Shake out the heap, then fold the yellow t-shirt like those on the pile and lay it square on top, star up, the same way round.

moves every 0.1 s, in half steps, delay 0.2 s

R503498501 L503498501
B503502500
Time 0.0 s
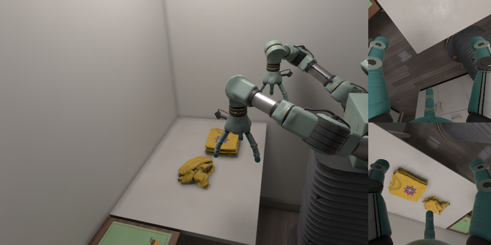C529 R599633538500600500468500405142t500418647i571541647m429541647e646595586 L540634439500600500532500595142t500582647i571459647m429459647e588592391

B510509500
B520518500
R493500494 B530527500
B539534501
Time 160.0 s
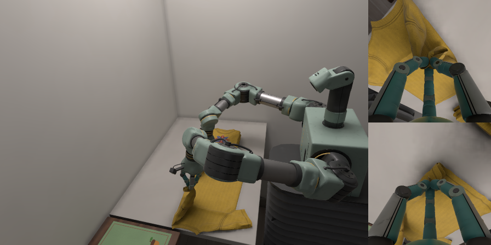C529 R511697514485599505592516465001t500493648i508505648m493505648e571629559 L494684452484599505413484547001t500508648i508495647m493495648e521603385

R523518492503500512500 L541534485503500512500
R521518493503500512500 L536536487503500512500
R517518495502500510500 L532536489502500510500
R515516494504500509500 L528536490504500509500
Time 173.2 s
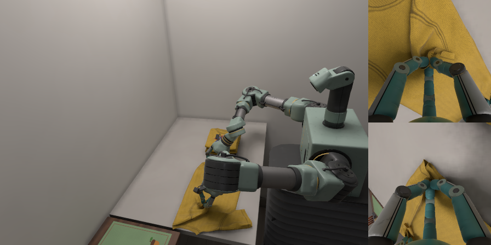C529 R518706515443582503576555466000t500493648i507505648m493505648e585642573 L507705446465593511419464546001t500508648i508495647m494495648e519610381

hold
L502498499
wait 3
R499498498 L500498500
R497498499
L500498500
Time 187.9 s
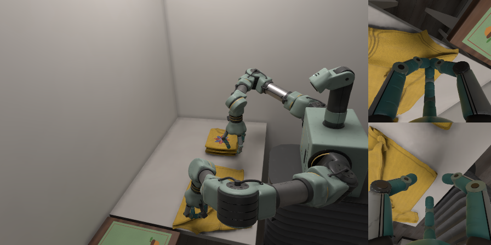C529 R550679508500600500595500468051t500466647i529517647m471517647e585616569 L494699425480598506426490433000t500508645i507497645m494496644e525615358

L496538502t500502501i502498502m498499502
L498524501
hold
L502500499500500500500i501500500
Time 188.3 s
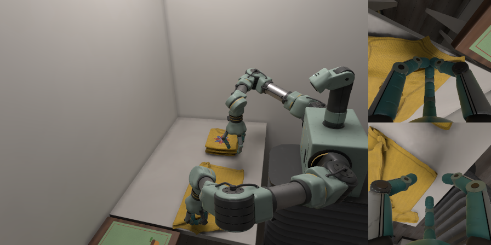C529 R550679508500600500595500468051t500466647i529517647m471517647e585616569 L493707425480598506426489433002t500509646i507496646m493496646e523619359

hold
hold
L491498504
L482498508
L472496512
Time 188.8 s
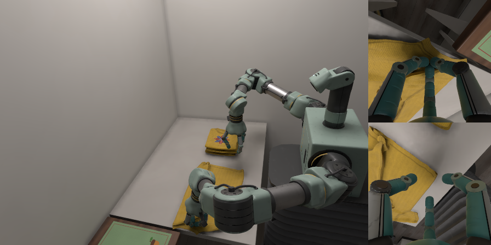C529 R550679508500600500595500468051t500466647i529517647m471517647e585616569 L493708425480598506426490433004t500510646i509495646m491495647e523621359

L471496512
L466496512
L464498513
L462498514
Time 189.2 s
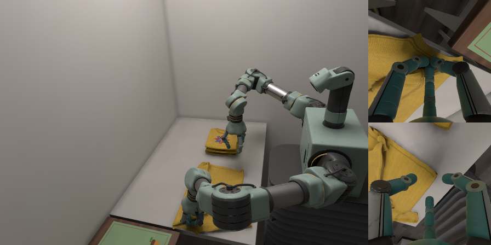C529 R550679508500600500595500468051t500466647i529517647m471517647e585616569 L490708426481598506426490433004t500510646i509495646m491495647e522621362

L462496514
L462496514
L464496513
L464498513
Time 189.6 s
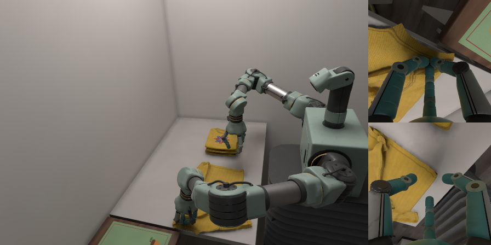C529 R550679508500600500595500468051t500466647i529517647m471517647e585616569 L482708428481598506426490433004t500510646i509495646m491495647e520622365

L466496512e491502530
L468496511
L473496509
L483496507
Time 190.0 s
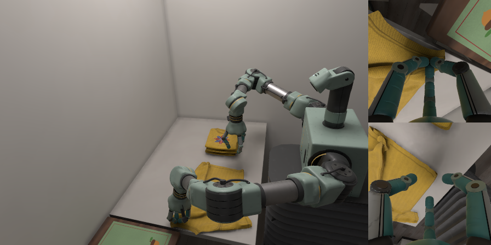C529 R550679508500600500595500468051t500466647i529517647m471517647e585616569 L477708430481598506426490433004t500510646i509495646m492495647e519623370

L493498503
hold
L502498499
hold
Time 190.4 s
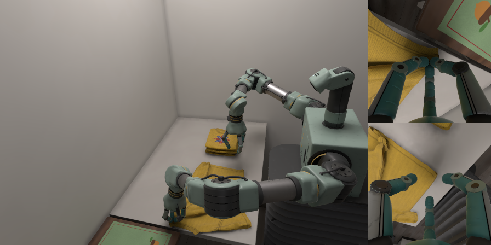C529 R550679508500600500595500468051t500466647i529517647m471517647e585616569 L472708432481598506426490433004t500510646i509495646m492495647e518623372

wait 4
L501496497
hold
hold
L502498499
hold
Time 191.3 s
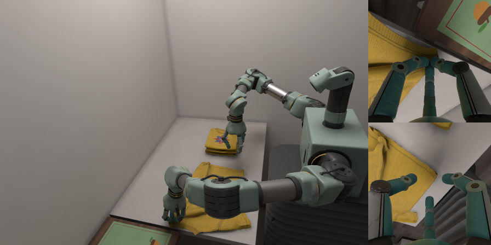C529 R550679508500600500595500468051t500466647i529517647m471517647e585616569 L472708432481598506426490433004t500510646i509495646m492495647e518623372

L504488498t500509500i507496500m492495500
L503466497499500498500t500517500i515491500m485491500
L507448495498502496500t500523500i521488500m479488500
L508436494498504494500t500525500i523486500m476487500
L514436492497508493500t500519500i518490500m482490500
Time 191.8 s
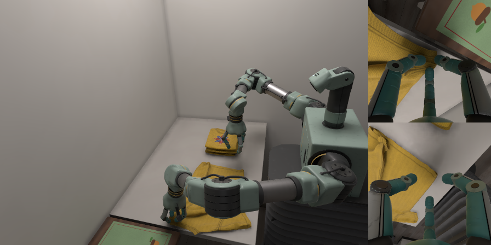C529 R550679508500600500595500468051t500466647i529517647m471517647e585616569 L472705431481598506426490433026t500522647i518490646m482490646e518622372

L518434492497514493500
L525436492497520493500
L532436489495522493500
L540436487495524493500
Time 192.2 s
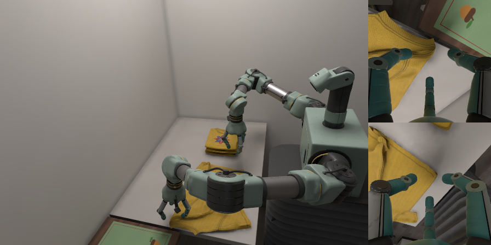C529 R550679508500600500595500468051t500466647i529517647m471517647e585616569 L474695430485599506422492438072t500545647i538478646m462478647e520616371

L546436485494524492500
L554440484494524492500
L561442481494524492500
L567446478495524493500
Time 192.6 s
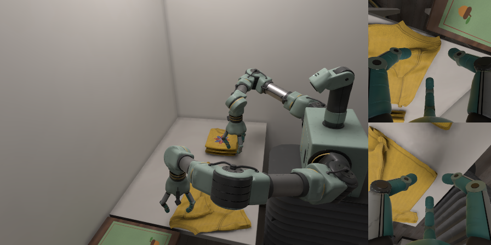C529 R550679508500600500595500468051t500466647i529517647m471517647e585616569 L481684428490599505414494450074t500545647i539478646m461478647e523610367

L572450476495524493500
L574456475495522493500
L577460476494522492500e526470474
L575466477496520491500e526474474
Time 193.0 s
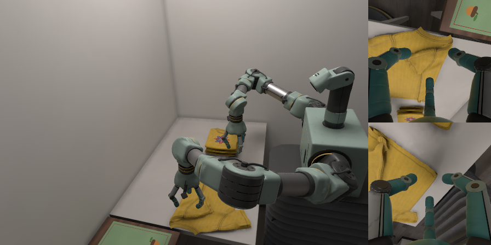C529 R550679508500600500595500468051t500466647i529517647m471517647e585616569 L492675424494600503407496463074t500545647i539478646m461478647e528603362

L575470477497520493500
L559478481498514494500
L537486489
hold
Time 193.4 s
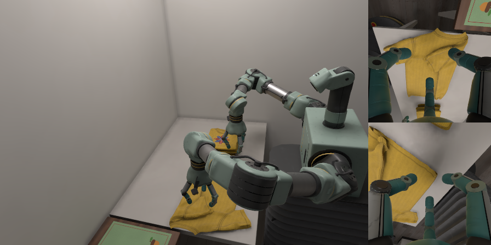C529 R550679508500600500595500468051t500466647i529517647m471517647e585616569 L505670420499600501403499474074t500545647i539478646m461478647e533599356

L504498500
hold
hold
hold
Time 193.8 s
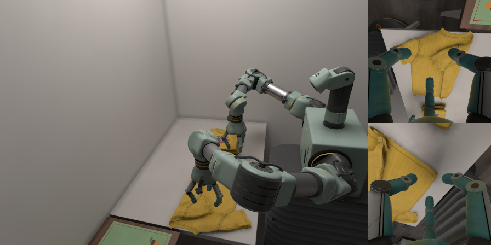C529 R550679508500600500595500468051t500466647i529517647m471517647e585616569 L508669419500600501403500476074t500545647i539478646m461478647e534598355

Re497500499 Le493498505
R502500499
Re494494500 Le492490506
Re494492500 L503500501e489488505
Re492486501 Le487482505
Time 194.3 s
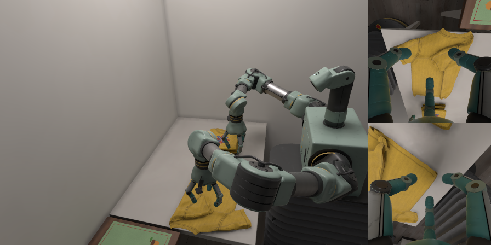C529 R550679508500600500595500468051t500466647i529517647m471517647e585615569 L508669419500600500403500476074t500545647i539478646m461478647e534597355

Re492488501 Le484482504
Re492486501 L502500499e484480504
Re492486501 Le483478505
Re492484501 Le483476507
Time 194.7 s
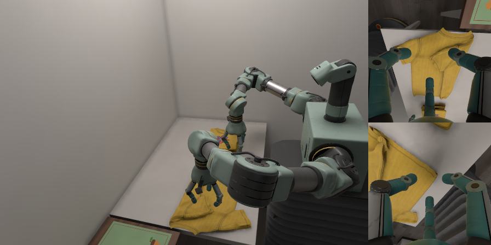C529 R550679508500600500595500468051t500466647i529517647m471517647e584613569 L508669419500600500403500476074t500545647i539478646m461478647e533595355

Re492484501 Le483478507
Re492484501 Le483478507
Re494484500 Le483478507
Re494484500 Le484476509
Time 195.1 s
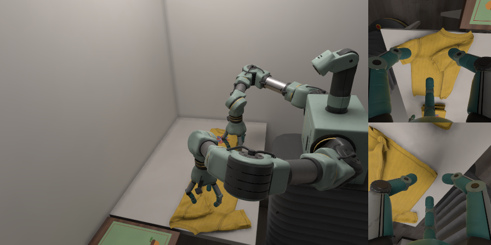C529 R550679508500600500595500468051t500466647i529517647m471517647e582610569 L508669419500600500403500476074t500545647i539478646m461478647e530590355

R503498501e493484499 Le484478509
Re495484498 Le486480508
Re496486500 L503496501e486484508
Re496490500 Le490488507
